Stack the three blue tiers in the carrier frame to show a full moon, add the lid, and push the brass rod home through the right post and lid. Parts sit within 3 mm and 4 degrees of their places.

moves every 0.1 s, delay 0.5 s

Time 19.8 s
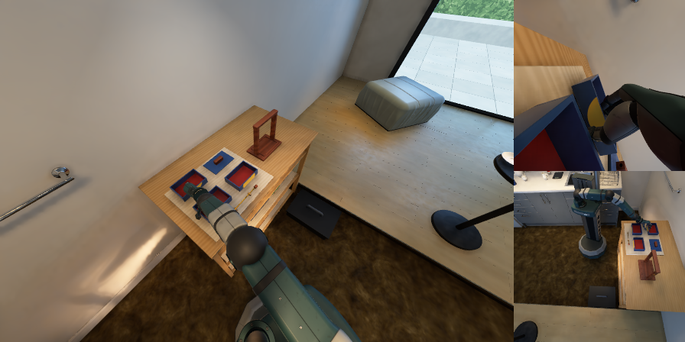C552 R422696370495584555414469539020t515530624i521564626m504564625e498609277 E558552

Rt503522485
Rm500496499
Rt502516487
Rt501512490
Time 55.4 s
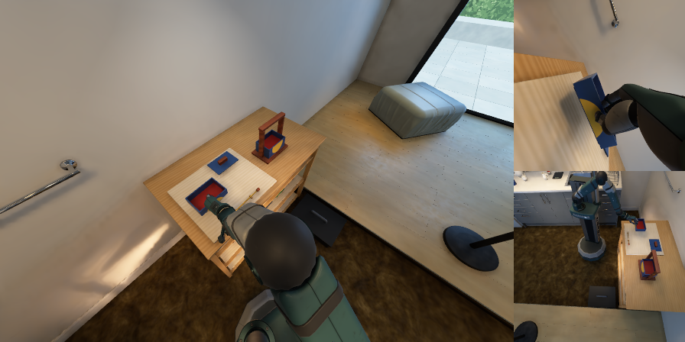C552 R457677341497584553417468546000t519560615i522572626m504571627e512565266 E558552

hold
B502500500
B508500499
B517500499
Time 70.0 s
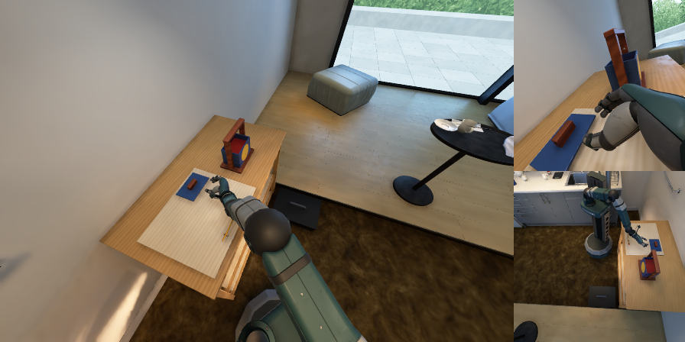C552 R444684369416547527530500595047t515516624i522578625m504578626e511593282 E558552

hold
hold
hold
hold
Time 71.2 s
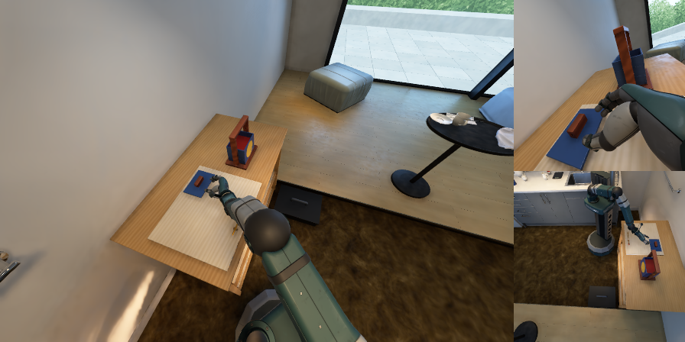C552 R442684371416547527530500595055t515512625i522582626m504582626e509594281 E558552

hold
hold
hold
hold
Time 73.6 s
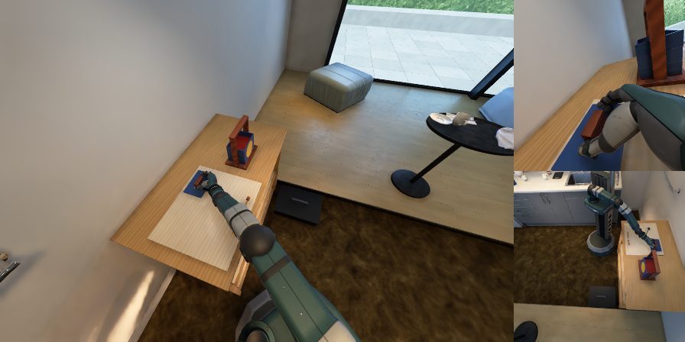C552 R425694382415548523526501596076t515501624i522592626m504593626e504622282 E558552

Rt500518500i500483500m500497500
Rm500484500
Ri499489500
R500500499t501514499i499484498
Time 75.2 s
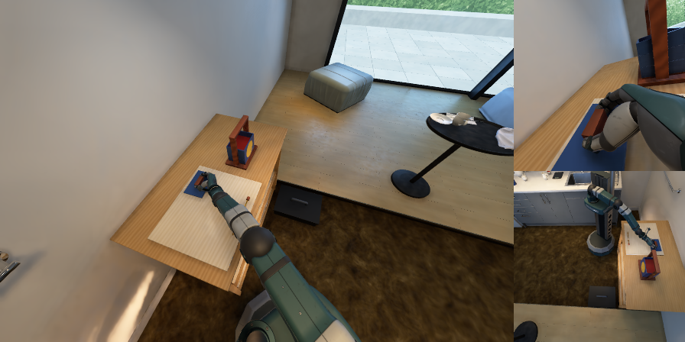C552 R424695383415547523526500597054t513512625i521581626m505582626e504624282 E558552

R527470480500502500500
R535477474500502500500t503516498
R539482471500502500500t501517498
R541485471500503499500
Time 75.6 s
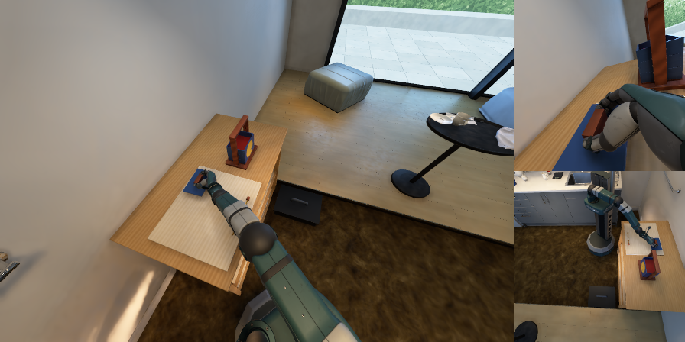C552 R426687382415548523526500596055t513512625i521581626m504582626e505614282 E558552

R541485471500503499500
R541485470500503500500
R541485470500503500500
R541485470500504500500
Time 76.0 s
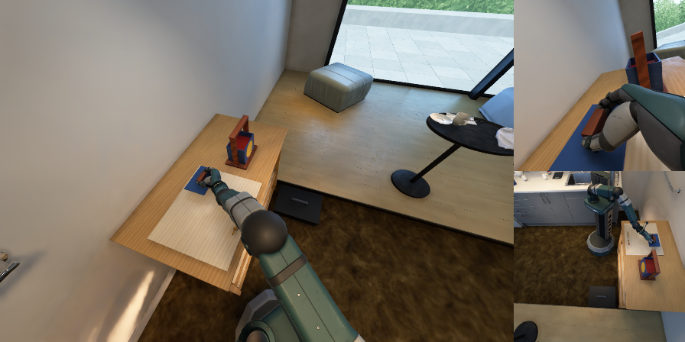C552 R436675375416547525529500596055t515512625i521581626m504582626e508592280 E558552

R541486471500504499500
R540487472500504499500
R537487474500504500500
R529489479500503500500
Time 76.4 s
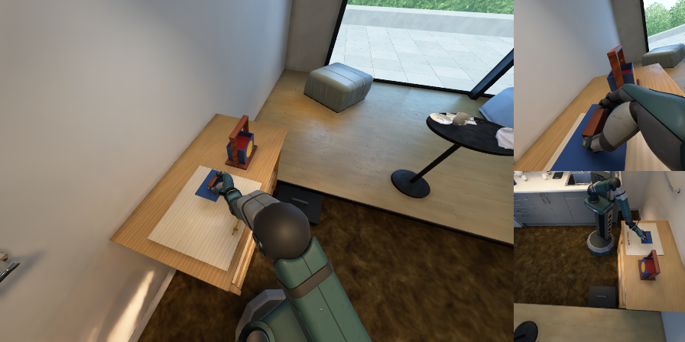C552 R454669363417548529533499594055t514512624i521581626m504582626e515575276 E558552

R521492485500502500500
R511496492
R504499497
hold
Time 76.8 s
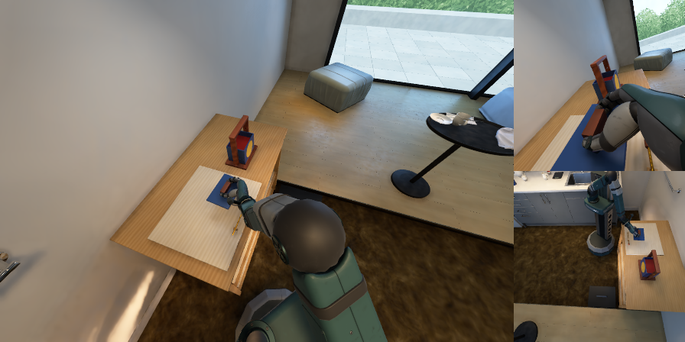C552 R471663352419548534538499593055t514512624i521581626m504582626e523563270 E558552

R500500500500500500500
hold
hold
B502500503
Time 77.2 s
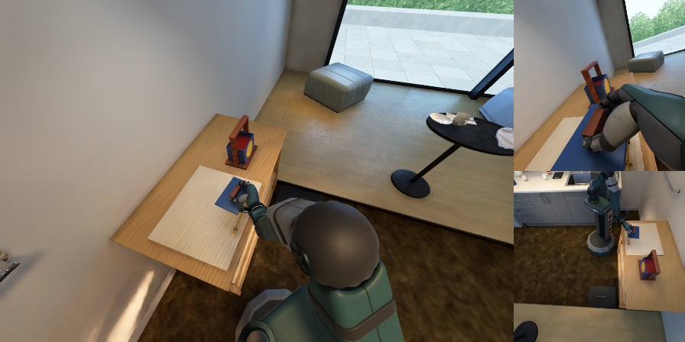C552 R480660345420548537541499591055t514512624i521581626m504582626e527557266 E558552

B508500511
B517500524
R500500500 B526501537
B535502548
B542502558
R500499500 B549503565
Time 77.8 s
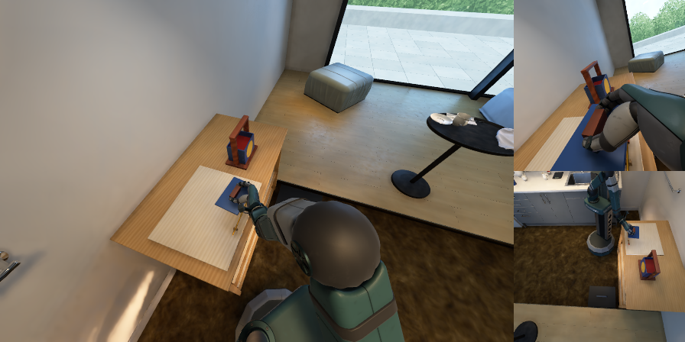C552 R480660345420548537541499591055t514512624i521581626m504582626e527557266 E558552

B553503572
B557504577
B559504581
R499500500 B560505582
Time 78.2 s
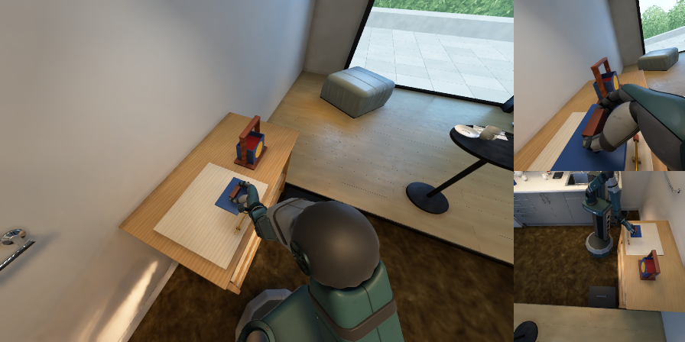C552 R480660345420548536541499591055t514512624i521581626m504582626e527557266 E558552

B559505580
B556504575
R500500499500500500500 B552504569
B547503563
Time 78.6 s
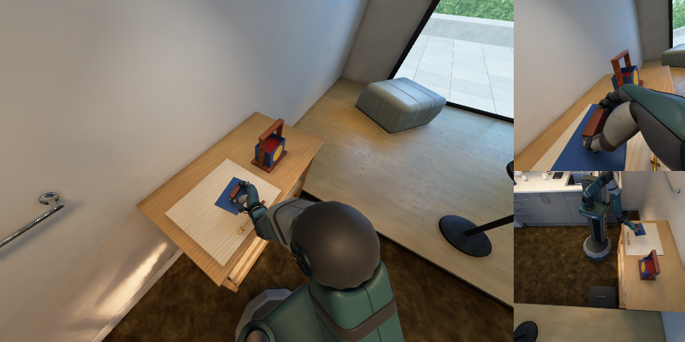C552 R480660345420548536541499591055t513512624i521581626m504582626e526557265 E558552

B541503555
R500499500 B533502543
B525501532
R500499500 B516501519
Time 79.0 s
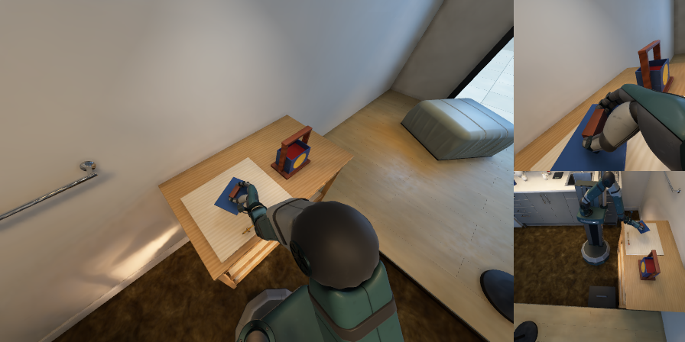C552 R480660345420548536541499591055t513512624i521581626m504582626e526557265 E558552

B507501510
R501500500
hold
hold
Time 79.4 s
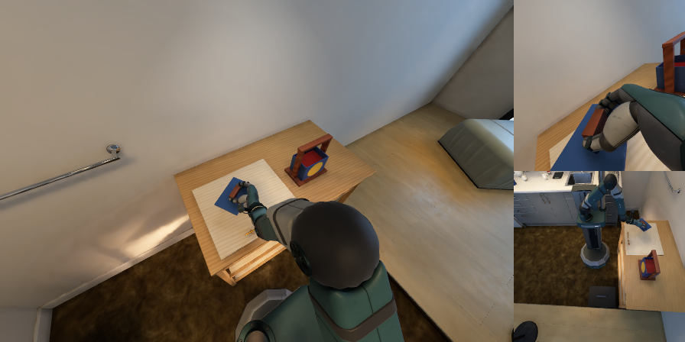C552 R480660345420548536541499591055t513512624i521581626m504582626e526557266 E558552

hold
R511499501500502500500 B500500500
R522499503500504500500
R536499506500507500500
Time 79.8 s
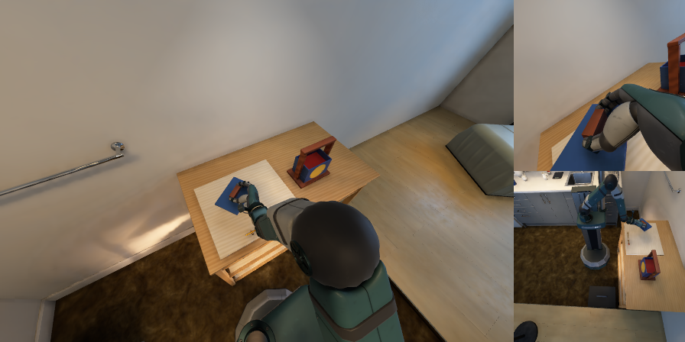C552 R480660345420548537541499591055t513512624i521581626m504582626e527557267 E558552

R544500508500509500500
R550500508499510500500
R552499509499511500500
R554499509500511500500
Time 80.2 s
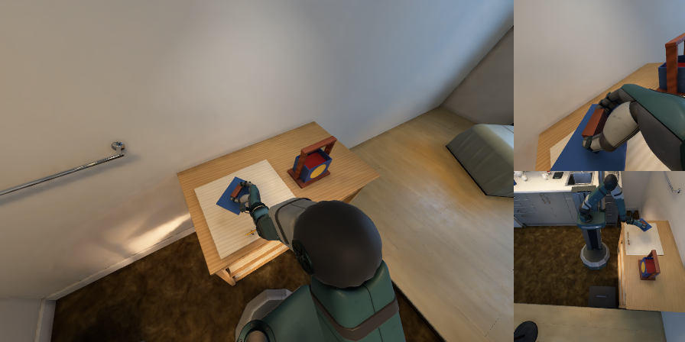C552 R483660346421548538543499590055t513512624i521581626m504582626e528557267 E558552

R554500509500511500500
R554500510500511500500
R553500509500511500500
R554499509500511500500
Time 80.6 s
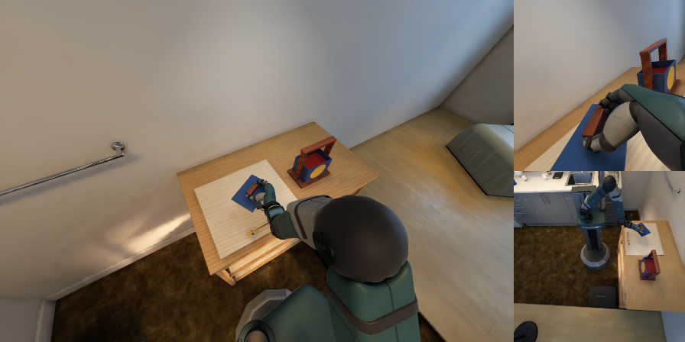C552 R501660349426549547554500584055t513512624i521581626m504582626e534556268 E558552

R554499509499511500500
R554499511499511499500
R553500512500510499500
R552500515500510499500
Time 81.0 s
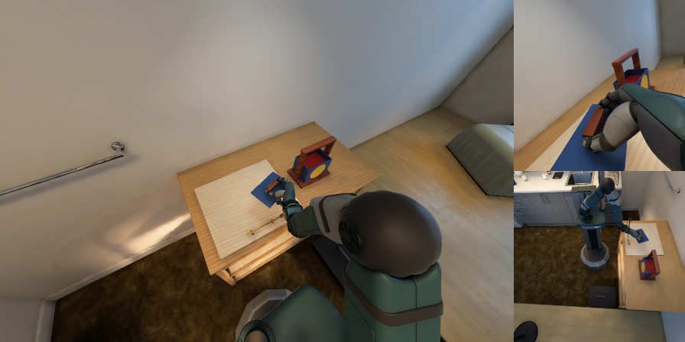C552 R523660354434548558566500575055t513512624i521581626m504582626e543555269 E558552

R552500517500509499500
R551499520500509499500
R549499522500508499500
R548499525500507498500
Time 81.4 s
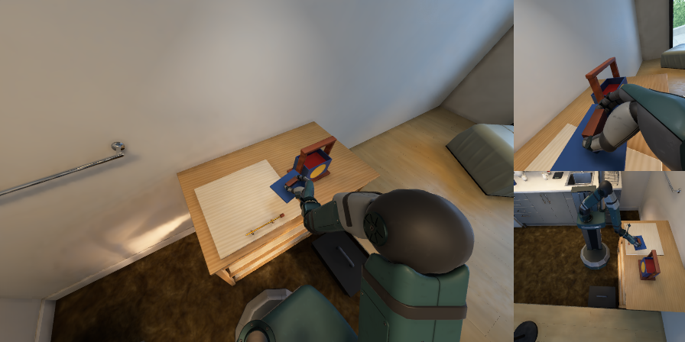C552 R545660359444549566576500565055t513512624i521581626m504582626e552555270 E558552

R546499527500506498500
R541500530500505499500
R535500531500504499500
R527500528500503499500
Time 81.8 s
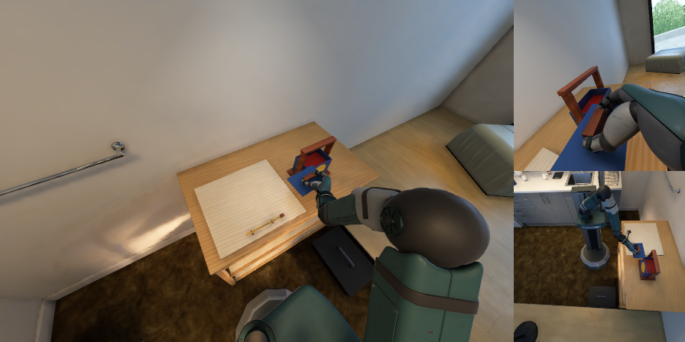C552 R565660367453550573584500554055t513512624i521581626m504582626e560557272 E558552

R519500521
R510500512500501500500
hold
hold
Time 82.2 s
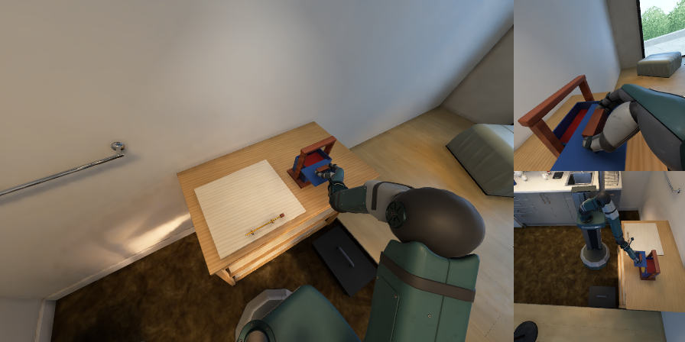C552 R582660379460551576588498547055t513512624i521581626m504582626e567563275 E558552

hold
hold
hold
hold
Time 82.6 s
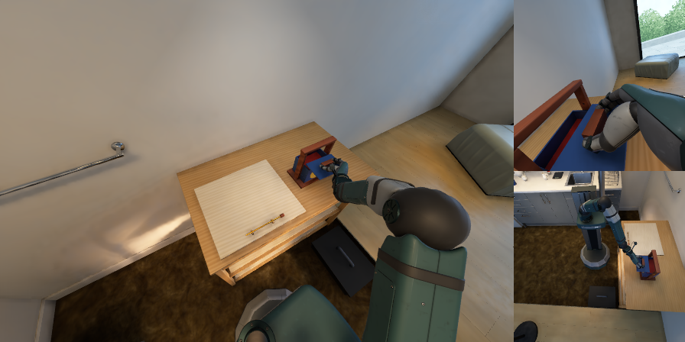C552 R589660387462551577589498545055t513512624i521581626m504582626e570568279 E558552

R497500508500499500500
R493501516499498500500
R490502524499497500500
R489502526498497500500
R489501526499497500500
R489501524
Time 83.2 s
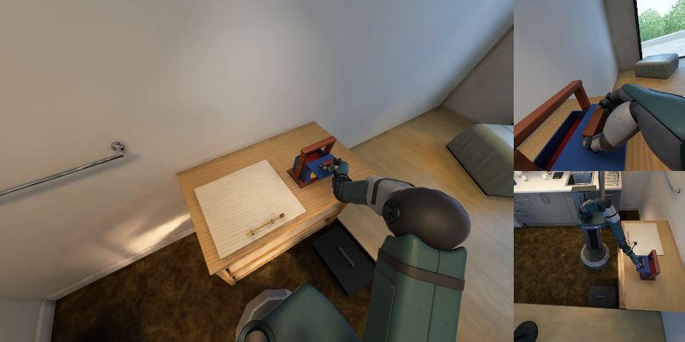C552 R589660387462551577589498545055t513512624i521581626m504582626e570568279 E558552

R490501521500498501500
R491501517500499502500
R494503509
R497504502501500501500
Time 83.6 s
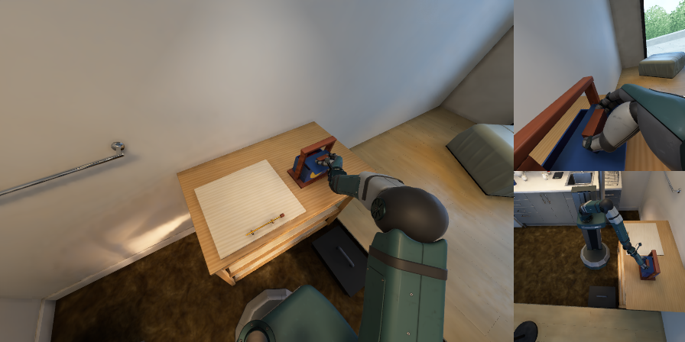C552 R584661397459553574587499549055t513512624i521581626m504582626e569572282 E558552

R499504499
R500503499
R499501502500500501500
R498501503
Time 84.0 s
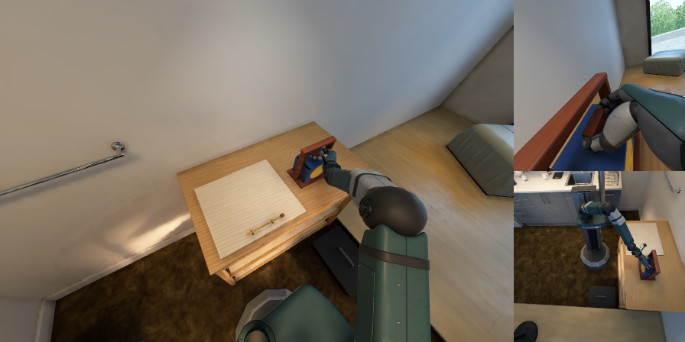C552 R580662405457552573586500551055t513512624i521581626m504582626e567578286 E558552

R498502501502500500500
R500503499504500500500
R502502499
R502501500502500500500
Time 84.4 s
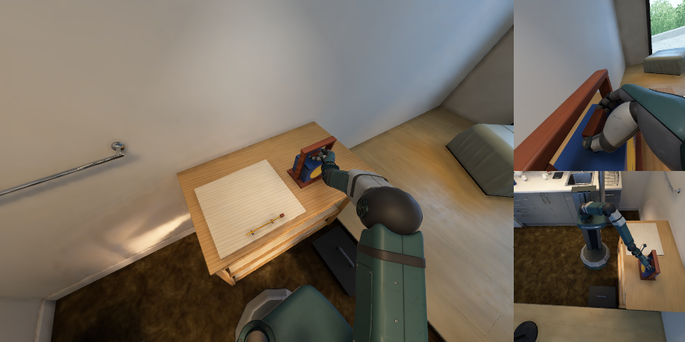C552 R580664405456552574586500551055t513512624i521581626m504582626e567579287 E558552

R502500500
R502500500500500500500
hold
R500500499
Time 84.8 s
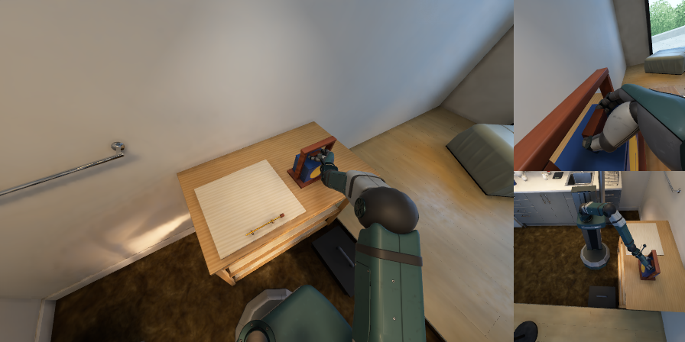C552 R579665406456549575586499551055t514512624i521581626m504582626e566581287 E558552

hold
hold
hold
hold
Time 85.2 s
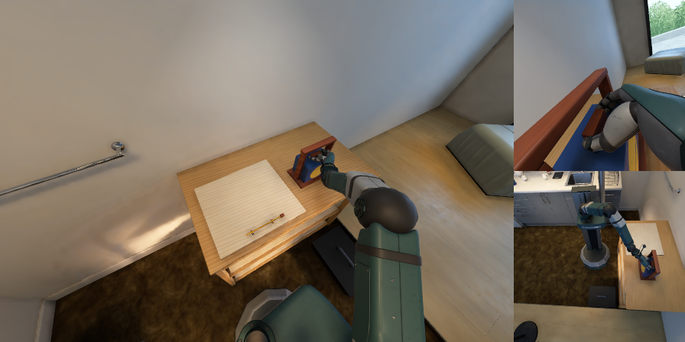C552 R580665406456549576586499550055t513512624i521581626m504582626e567582288 E558552

hold
Rt502508499i500492499
Rt499500500i500499500m500499500
Rt500498500i500502500m500502500
Rt500496500i500504500m500505500
Rt501491500i500510500m500511500
R500500500m500511499
Rt501495500i500505499m500505499
Rt501499500m500500499
R502499495t501500500m500498500
R506497488500501500500
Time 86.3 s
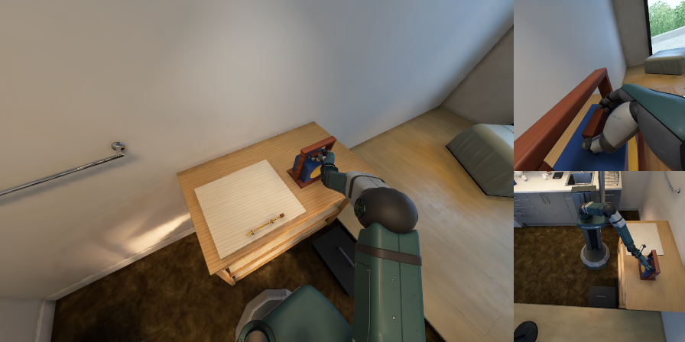C552 R580665406456549576586499550062t513509624i521585626m504586626e567581288 E558552

R512495478500502499500
R516495470500503498500
R519495464499503497500
R521495462499503496500
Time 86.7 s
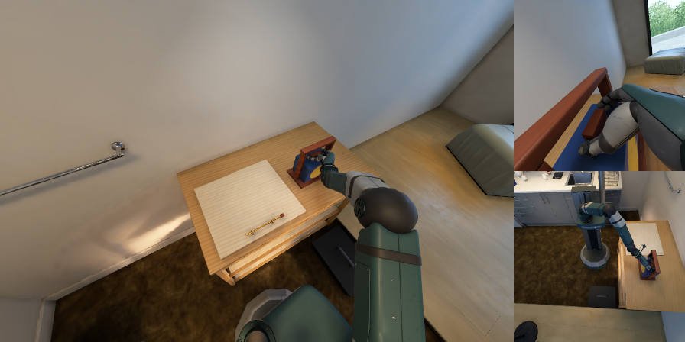C552 R580665406456549576586499550075t514502624i521591625m504593625e567582288 E558552

R519496465499502495500
R515498472499502496500
R509498482499501498500
R504499492
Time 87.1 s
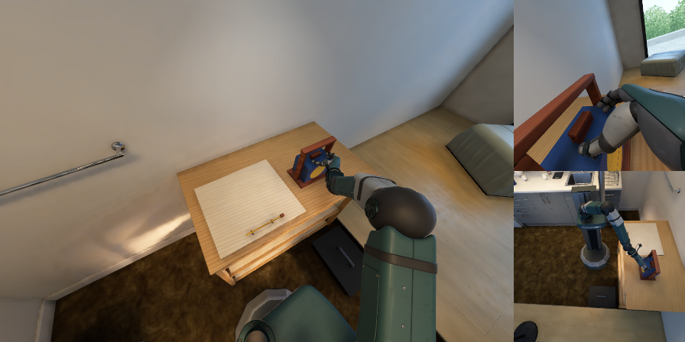C552 R585663396460549577588497548075t515502624i521592625m504592625e569576284 E558552

hold
hold
R500501500500500500500
hold
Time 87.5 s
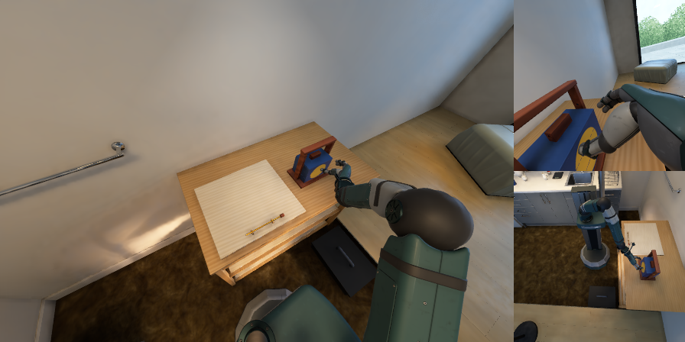C552 R593662383465553578589493545075t515502624i521592625m504592625e572568279 E558552

R500500500
hold
hold
Rm500499500
Rt500496500i498504501m500486497
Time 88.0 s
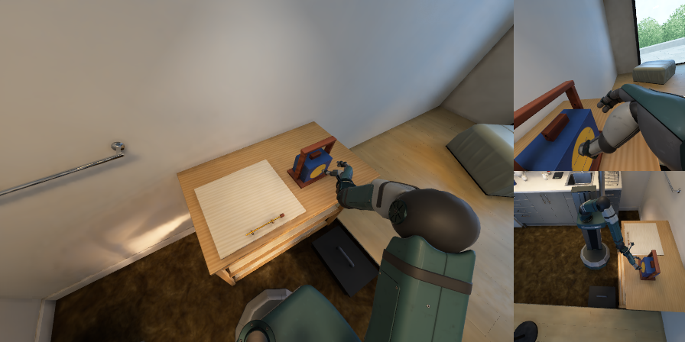C552 R593662382466553578589493544075t515502624i521592625m504592625e572567278 E558552

Rt500491500i496509500m500468484
Rt501488499i495511499m501457461
Rt501490498i496509498m502470456
Rm501487470
Rm501497488
Rt500499500m500499496
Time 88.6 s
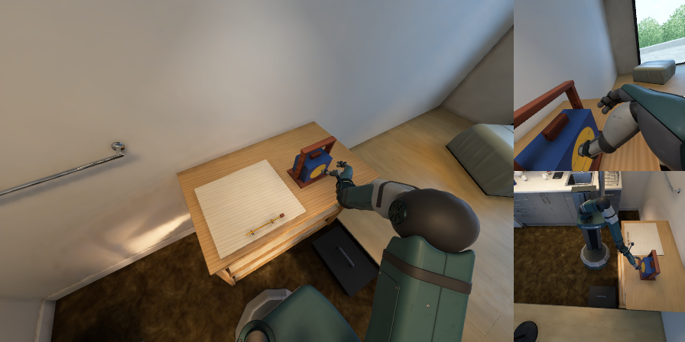C552 R593662382466553578589493544074t515500624i520595626m504582623e572567278 E558552

hold
hold
hold
R491501494496497496500t500515501i500489501
